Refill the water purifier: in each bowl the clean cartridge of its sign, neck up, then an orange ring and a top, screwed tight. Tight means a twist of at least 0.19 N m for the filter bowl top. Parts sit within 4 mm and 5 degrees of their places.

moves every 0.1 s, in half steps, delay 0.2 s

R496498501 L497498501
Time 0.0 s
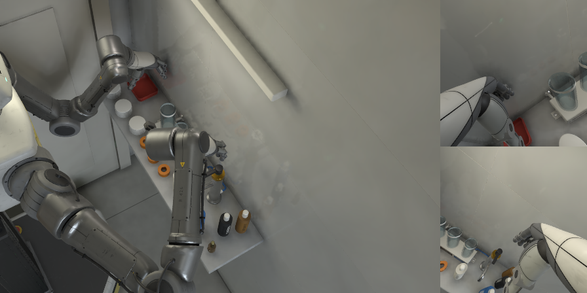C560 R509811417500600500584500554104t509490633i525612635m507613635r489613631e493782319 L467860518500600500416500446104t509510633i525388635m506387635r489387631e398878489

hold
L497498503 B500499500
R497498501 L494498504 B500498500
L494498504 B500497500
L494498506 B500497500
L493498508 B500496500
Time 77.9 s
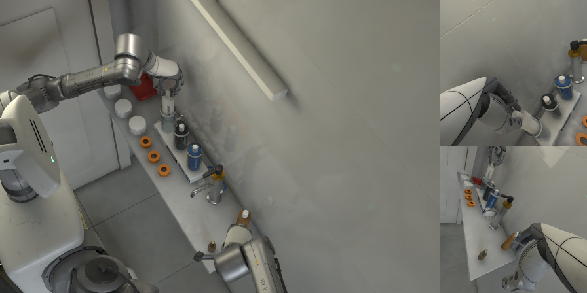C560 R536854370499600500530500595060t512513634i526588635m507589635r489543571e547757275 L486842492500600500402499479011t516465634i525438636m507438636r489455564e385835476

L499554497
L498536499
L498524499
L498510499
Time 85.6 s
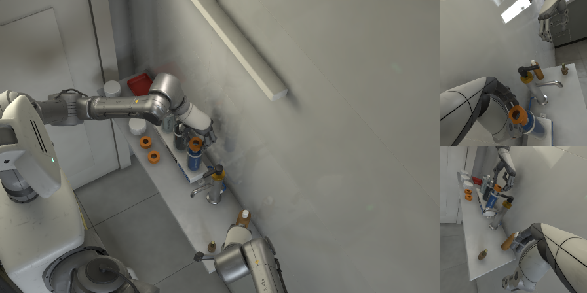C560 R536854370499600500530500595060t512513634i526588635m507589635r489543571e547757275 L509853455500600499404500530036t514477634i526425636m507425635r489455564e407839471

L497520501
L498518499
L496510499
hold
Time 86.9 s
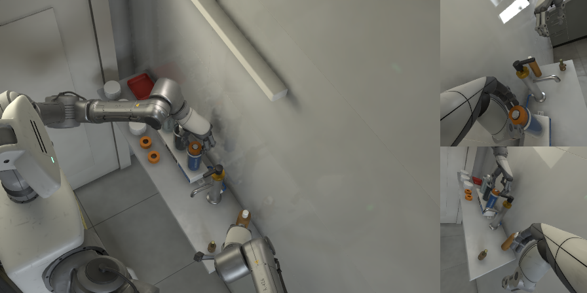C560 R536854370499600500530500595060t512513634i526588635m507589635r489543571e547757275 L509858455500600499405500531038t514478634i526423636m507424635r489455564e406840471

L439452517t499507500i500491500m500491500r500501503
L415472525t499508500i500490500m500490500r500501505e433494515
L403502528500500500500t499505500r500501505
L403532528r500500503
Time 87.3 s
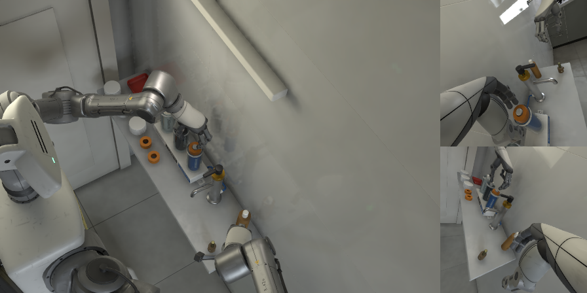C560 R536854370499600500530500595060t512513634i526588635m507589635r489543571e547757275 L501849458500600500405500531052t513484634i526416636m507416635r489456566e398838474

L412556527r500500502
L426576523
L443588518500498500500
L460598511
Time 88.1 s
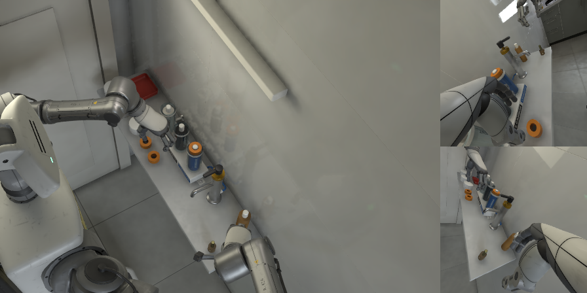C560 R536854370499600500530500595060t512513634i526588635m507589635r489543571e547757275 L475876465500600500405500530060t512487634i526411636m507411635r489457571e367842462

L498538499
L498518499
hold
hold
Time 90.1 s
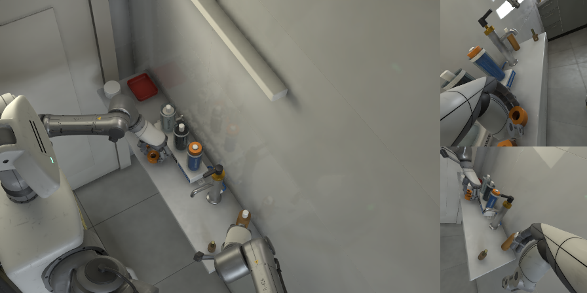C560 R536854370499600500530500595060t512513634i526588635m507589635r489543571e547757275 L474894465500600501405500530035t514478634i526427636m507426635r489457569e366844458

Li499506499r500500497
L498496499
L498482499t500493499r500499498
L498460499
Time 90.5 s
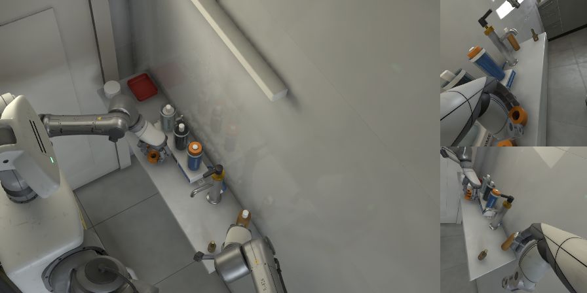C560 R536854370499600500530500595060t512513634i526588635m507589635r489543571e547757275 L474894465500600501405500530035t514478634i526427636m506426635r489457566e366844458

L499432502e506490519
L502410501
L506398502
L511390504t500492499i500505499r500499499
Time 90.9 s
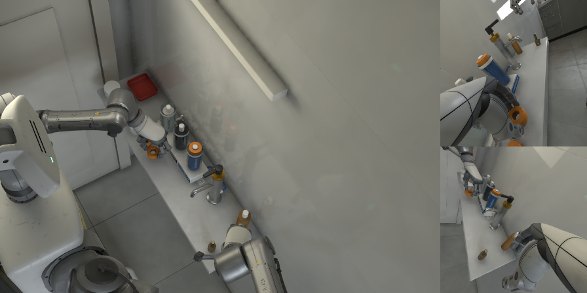C560 R536854370499600500530500595060t512513634i526588635m507589635r489543571e547757275 L475882465500600501405500530035t514478634i526427636m506426635r489456564e366842461

L519390507t500492499
L530392511t500492499e558478552
L547406516t500492499
L564422522t500492499
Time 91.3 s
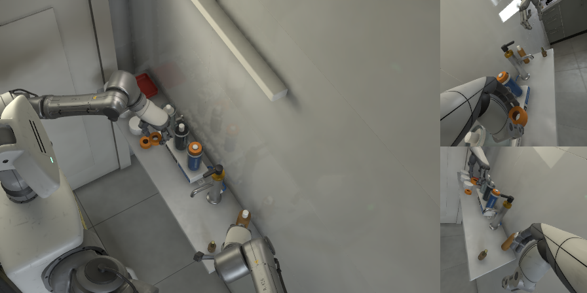C560 R536854370499600500530500595060t512513634i526588635m507589635r489543571e547757275 L479860467500600501405500530035t514478634i526427636m506426635r489455563e373837471

L574448526t500492499
L572472525t500492499
L553496518t500492499
L530506511t500492499
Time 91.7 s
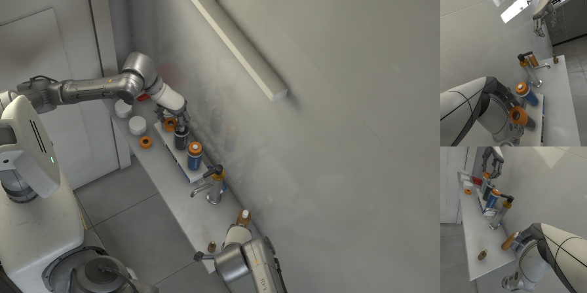C560 R536854370499600500530500595060t512513634i526588635m507589635r489543571e547757275 L493848472499600500405499530035t514478634i526427636m506426635r489455563e390833480

L511508504t500492499
Lt499492499
Lt499492499
Lt499492499m501502500
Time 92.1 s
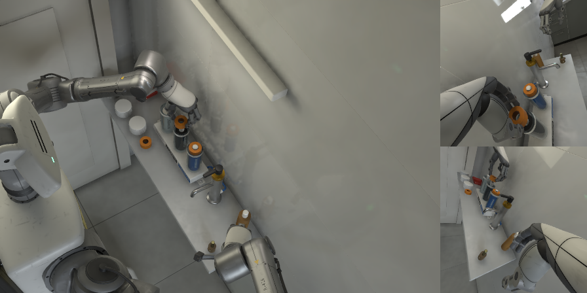C560 R536854370500600500530500595060t512513634i526588635m507589635r489543571e547757274 L497850474500600500405500530035t514478635i526427636m506426635r489455563e394833480

L498500499t499492499
L501506498499500502500t499492498m500502499
L501512498t499492499
L501518498497500501500t499492499
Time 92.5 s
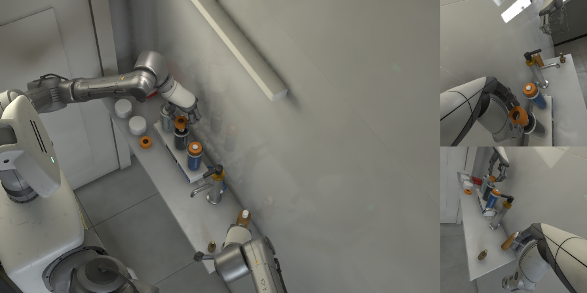C560 R536854370499600500530500595060t512513634i526588635m507589635r489543571e547757275 L497850474499600500405499530035t514478635i527427636m507426636r489455563e394833480

L498520499t499493499
L498520499t499492499
L498518499t499492499
L498518499t499492499
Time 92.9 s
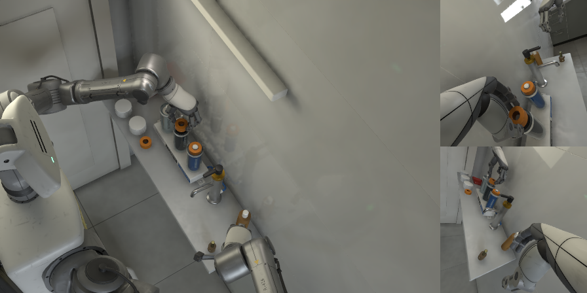C560 R536854370499600500530500595060t512513634i526588635m507589635r489543571e547757275 L498854474499600499405499531035t514478635i527427636m507426635r489455563e393834479

L498518499t499492499
Lt499492499i499505499
Lt499492499
Lt499492499
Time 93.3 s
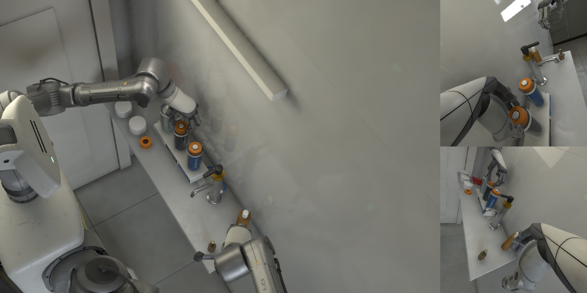C560 R536854370499600500530500595060t512513634i526588635m507589635r489543571e547757275 L498858474499600499405499530035t514478635i526427636m507426635r489455563e393835477

L498500499t499492499
Lt499494499i499504499m500501500
Lt500498500i500501500
L498498499500502500500t500501500i500499500m500499500
hold
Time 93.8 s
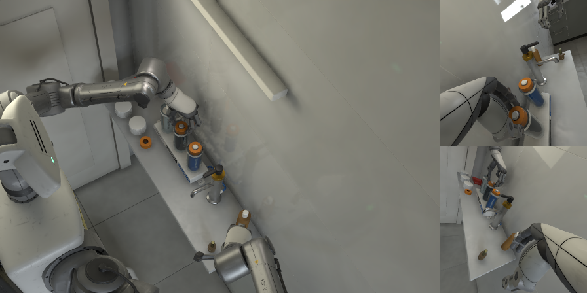C560 R536854370499600500530500595060t512513634i526588635m507589635r489543571e547757275 L498858474499600499405499530035t514478635i526427636m507426635r489455563e393835477

L496496499i500499500m500498500
L492482499t500501500i500499500e504498501
L480466502t500503500i500497500m500497500e495494507
L451460508t499505499i500493499m500494500r500501502e466488512
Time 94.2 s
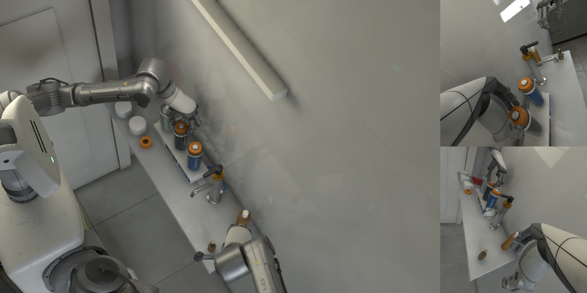C560 R536854370499600500530500595060t512513634i526588635m507589635r489543571e547757275 L498858474499600499405499531038t514480635i526426636m507425635r489455563e393835478

L418468516t499506499i499489499m500491500r500501505
L397492521t499507499i499489499m500490500r500501505
L395520523500498500500t499504500r500501505
L409556517t500501500i500497500
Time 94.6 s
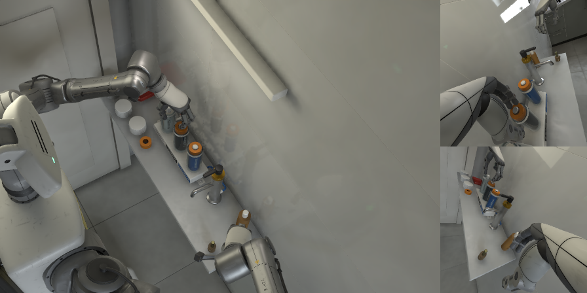C560 R536854370499600500530500595060t512513634i526588635m507589635r489543571e547757275 L486851476499600500405499531053t513485634i526416635m507416635r489456567e380832479

L432582512e425514455
L455602508502500501500r500500501e448524448
L471608505e468526451
L482604502
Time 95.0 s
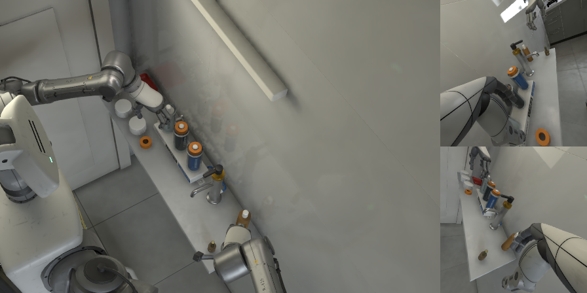C560 R535854370500600500530500595060t512513634i526588635m507589635r489543571e547757275 L470864479500600499405500530060t512488634i526411635m507412635r489457571e363834470

L489590500
L494566500501498498500
L496542499
L498522499
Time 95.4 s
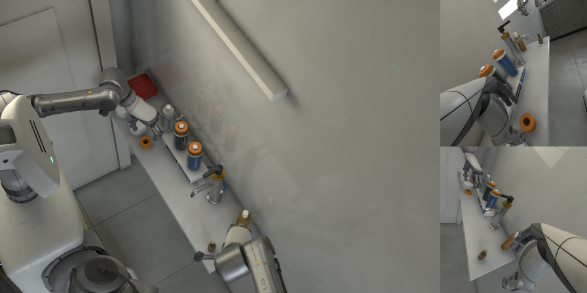C560 R536854370499600500530500595060t512513634i526588635m507589635r489543571e547757275 L467884479499600500405499530060t512488634i526411635m507412635r489457571e360838464

hold
hold
hold
hold
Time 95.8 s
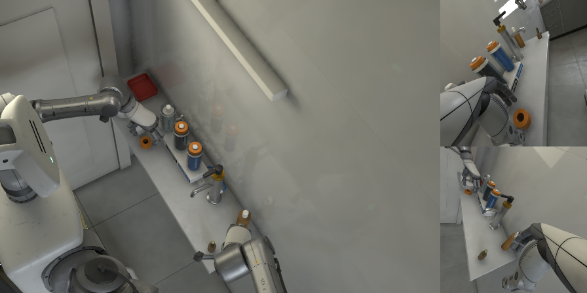C560 R536854370499600500530500595060t512513634i526588635m507589635r489543571e547757275 L466888480500600500404500530060t512488634i526411635m507412635r489457571e360839462

L499510497t500498500i500502500m500502500
L499522497t501495500i500505500m500505500
L498528499t501495500i500505500m500505500
L498524499t501495500i500505500m500505500
L498514499t501496500i500505500m500505500
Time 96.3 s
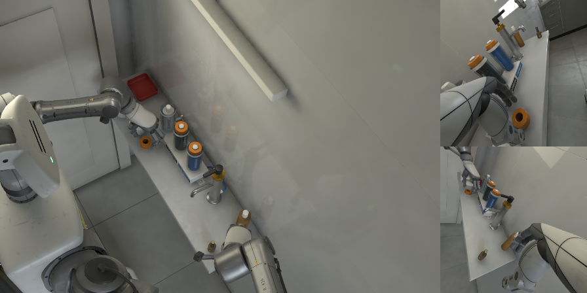C560 R536854370499600500530500595060t512513634i526588635m507589635r489543571e547757275 L467891479500600500404500529053t513484634i526415635m507415635r489457571e361840461

Lt501496500i500505500m500505500
Lt501497500i500505500m500505500
Lt501496500i500505500m500505500
Li500505500m500505500
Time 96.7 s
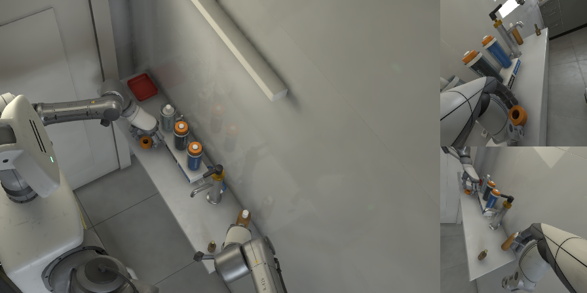C560 R536854370499600500530500595060t512513634i526588635m507589635r489543571e547757275 L466894479500600500404500530042t514479634i526421635m507421635r489457571e361840461

Lt500500501i500505500m500501500
Lt500499500i500501500m500501500
Lt501493499i500501500m500502499r500500498
Lt501493499r500500497
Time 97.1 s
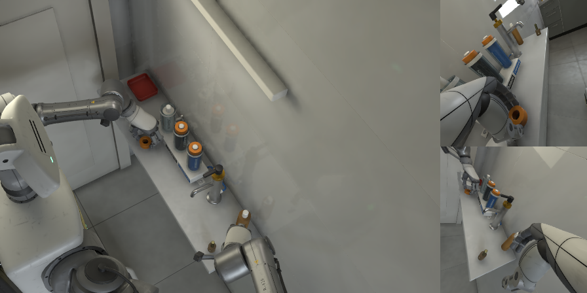C560 R536854370499600500530500595060t512513634i526588635m507589635r489543571e547757275 L466894479500600500404500530038t514479635i526426636m507425636r489457571e361840461

Li500503499m500504499r500500497
Lr500500497
hold
L498496499r500499498
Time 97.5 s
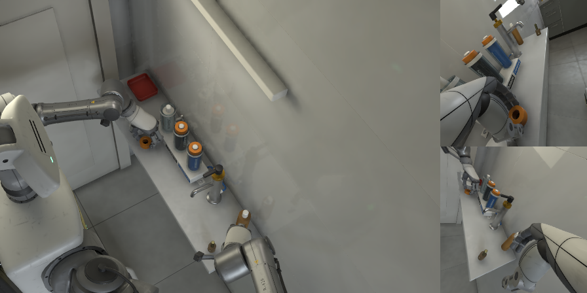C560 R536854370499600500530500595060t512513634i526588635m507589635r489543571e547757275 L466894479500600500404500530036t514477634i526425635m507425635r489456568e361840461

L498482499
L498462499
L500434500e502490520
L502412501t501494499r500500499e505484529
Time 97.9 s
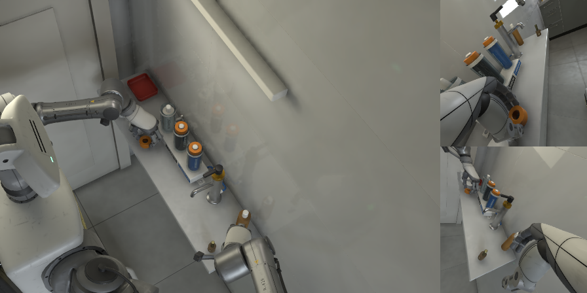C560 R536854370499600500530500595060t512513634i526588635m507589635r489543571e547757275 L466891479500600500404500529036t514478634i526426635m507425635r489455566e360839462

L506396502e510478537
L509390505t501493499i499503500e516470546
L516390510r500499499e526468552
L522394516e538468556
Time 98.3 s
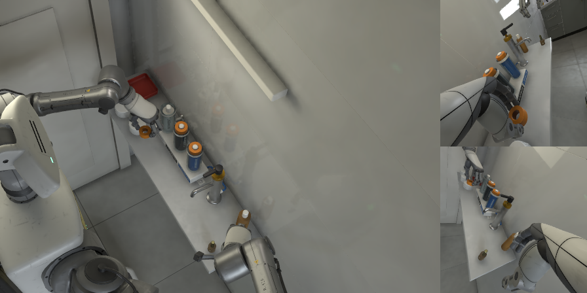C560 R536854370499600500530500595060t512513634i526588635m507589635r489543571e547757275 L468871480500600500404500529036t514477634i526425635m507425635r489456565e361835468

L538406526e556470558
L553420536e571470557
L562446541e576476548
L561470538e573484534
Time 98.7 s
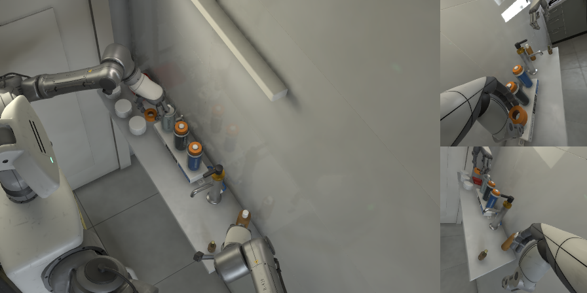C560 R536854370499600500530500595060t512513634i526588635m507589635r489543571e547757275 L475852485500600500404500529036t514477634i526425636m507425635r489455564e371829480

L545494528
L526506517
L508508507
hold
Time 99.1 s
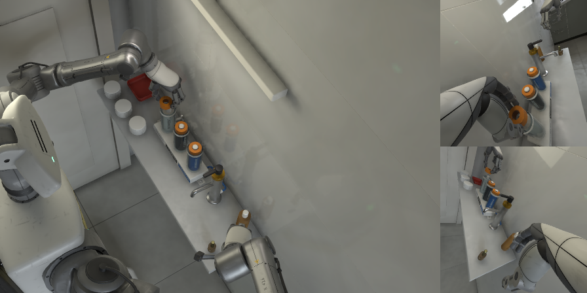C560 R536854370499600500530500595060t512513634i526588635m507589635r489543571e547757275 L485849492500600500404500530036t514477634i526425636m507425635r489455564e381827485

hold
L499500497
hold
hold
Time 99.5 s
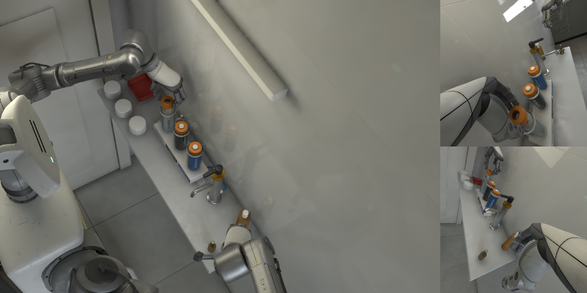C560 R535854370499600500530500595060t512513634i526588635m507589635r489543571e547757275 L485850492500600500404500530036t514477634i526425636m507425635r489455564e381827484

hold
L499498497
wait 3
L498504499
L500512500
L500518500499502502500
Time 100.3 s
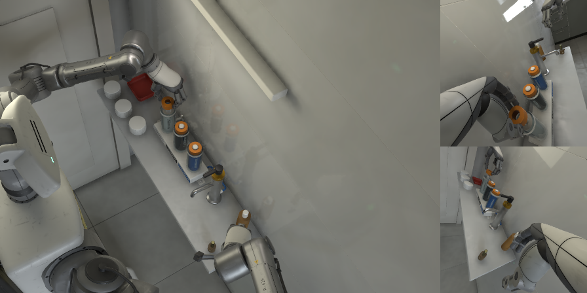C560 R536854370499600500530500595060t512513634i526588635m507589635r489543571e547757275 L486850492500600500404500530036t514477634i526425636m507425635r489455564e381827484

L498520499
L499520497500500500500
L497520497
L496518499
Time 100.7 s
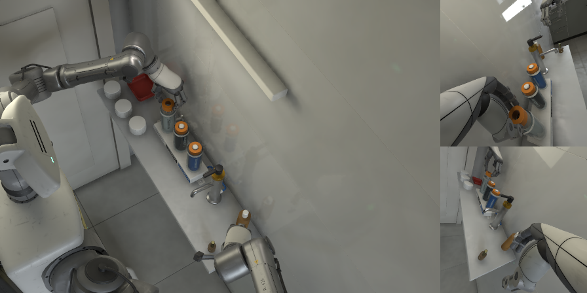C560 R536854370499600500530500595060t512513634i526588635m507589635r489543571e547757275 L486854492499600500405499530036t514477634i526425636m507425635r489455564e381828483

L498516499
L499510497
hold
hold
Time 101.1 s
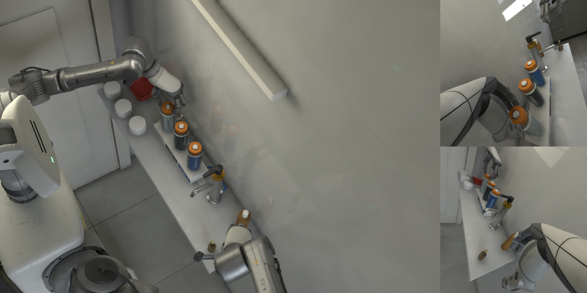C560 R536854370499600500530500595060t512513634i526588635m507589635r489543571e547757275 L486858492500600500405500530036t514477634i526425636m507425635r489455564e381830482

L498500499500502500500t501495499m500502499
Lt500498500i500501500m500501500
L498498499500502500500t500501500i500499500m500499500
L498496499
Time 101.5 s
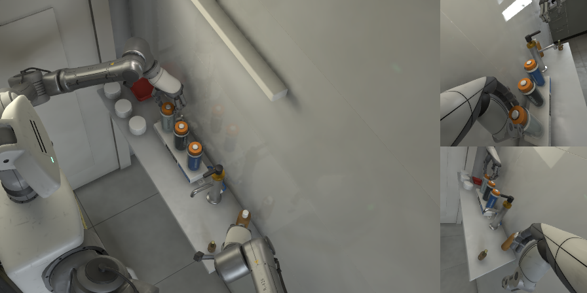C560 R536854370499600500530500595060t512513634i526588635m507589635r489543571e547757275 L486858492500600500405500531036t514478634i526426636m507425635r489455564e381829482

L495480502500498500500i500499500m500499500
L487464508500494500500t500501500i500498500m500499500
L467458522500482500500t500503500i500497500m500497500
L448466539500470500500t499506500i500492500m500492500r500501502e458494494
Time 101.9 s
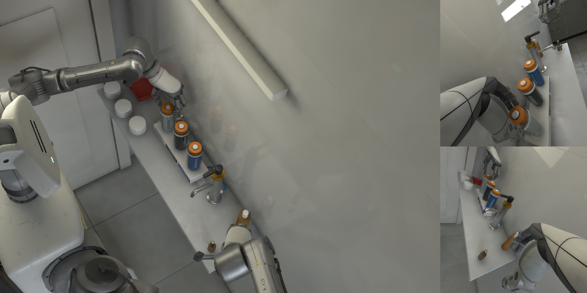C560 R536854370499600500530500595060t512513634i526588635m507589635r489543571e547757275 L485856493500600500405500530039t514479634i526424636m507424635r489455564e380828483

L437484548500462500500t499508500i499491499m500489500r500501504e449502482
L437500546500460500500t499509500i499490499m500489500r500501505e449510476
L443510542502460501500t498510500i500490500m500490500r500501504e457514472
L451514538502460501500t498510500i500490500m500490500r500501503
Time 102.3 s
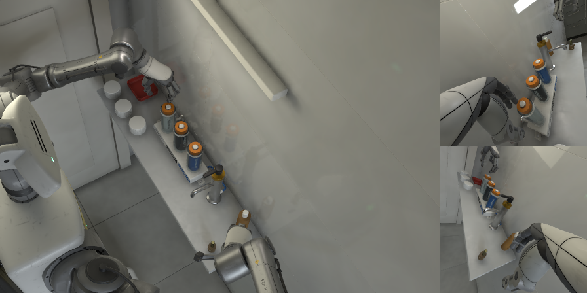C560 R536854370499600500530500595060t512513634i526588635m507589635r489543571e547757275 L475851500500600499400500509056t513486634i525414636m507414635r489456567e370828480

L454518535500460500500t499509500i500492500m500491500
L455518533500458500500t499504500
L455518531502458501500m500498500
L457518532502460501500
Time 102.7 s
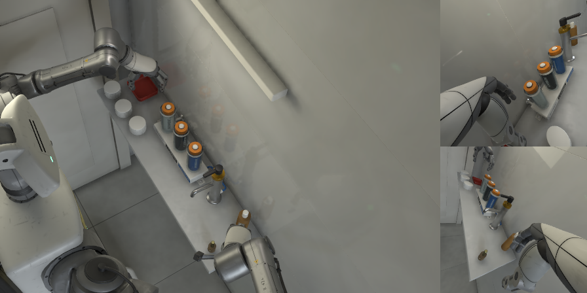C560 R536854370499600500530500595060t512513634i526588635m507589635r489543571e547757275 L465854508500600499402500481080t511498634i525401635m507401636r490457571e362832473

L457520532502460501500
L458522530501460503500
L460522529501460503500
L460524530502460501500
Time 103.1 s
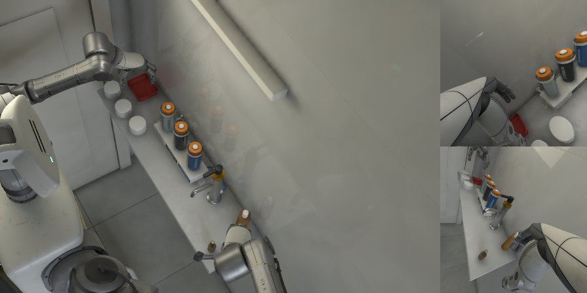C560 R535854370499600500530500595060t512513634i526588635m507589635r489543571e547757275 L456858515500600500412500453082t511498634i525401635m507400635r489457571e359836466

L460524530502458501500
L458526530502458501500
L458530530502460501500
L457534532502460501500
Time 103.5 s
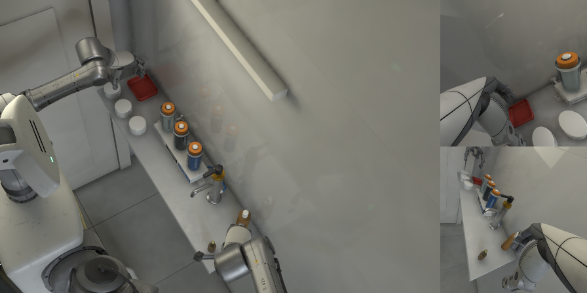C560 R536854370499600500530500595060t512513634i526588635m507589635r489543571e547757275 L448863521500600500429500430082t511498634i525400635m507400635r489457571e359841459

L455540533500460500500
L454546535500460500500
L457556532502462501500
L465562528501466503500
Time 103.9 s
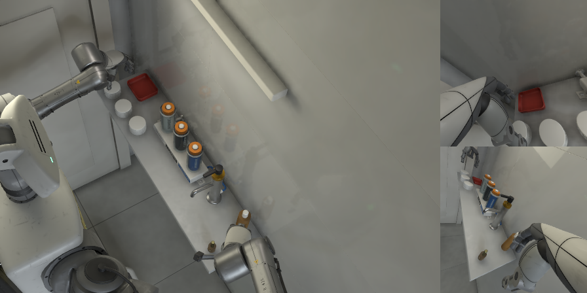C560 R536854370499600500530500595060t512513634i526588635m507589635r489543571e547757275 L439870528501600499452500412082t511498634i525400635m507400635r489457571e361845452

L477556517501480503500
L488540509502492501500
L496522501
hold
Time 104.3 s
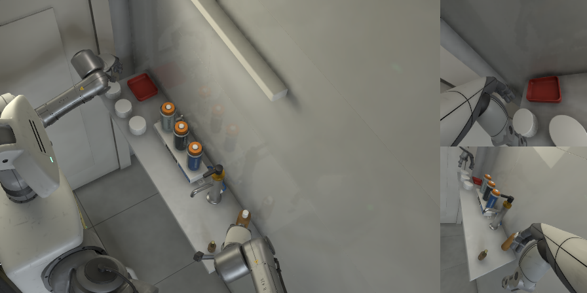C560 R536854370499600500530500595060t512513634i526588635m507589635r489543571e547757275 L432882533500600500469500405082t511498634i525400635m507400635r489457571e364848447

hold
hold
L498508493i500503500m500503500
L497520490t500498500i500505500m500505500
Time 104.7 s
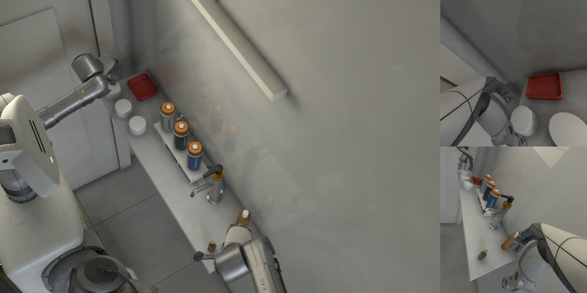C560 R536854370499600500530500595060t512513634i526588635m507589635r489543571e547757275 L432884533500600500470500405082t511498634i525400635m507400635r489457571e364849447

L497530490i500505500m500505500
L498532495i500505500m500505500
L498528499t500498500i500505500m500505500
L498524499i500505500m500505500
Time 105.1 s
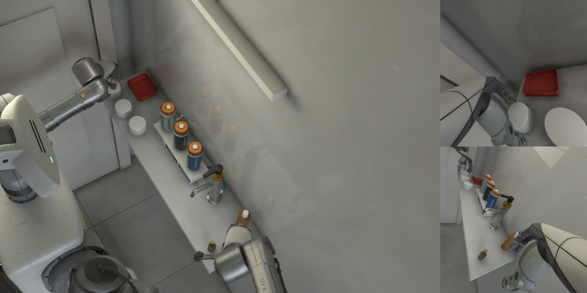C560 R536854370499600500530500595060t512513634i526588635m507589635r489543571e547757275 L432889532500600500470500405074t511497634i525406635m507406636r489457571e364850444

Li500505500m500505500
L499504497t500498500i500505500m500505500
Li500505500m500505500
Lt500498500i500505500m500505500
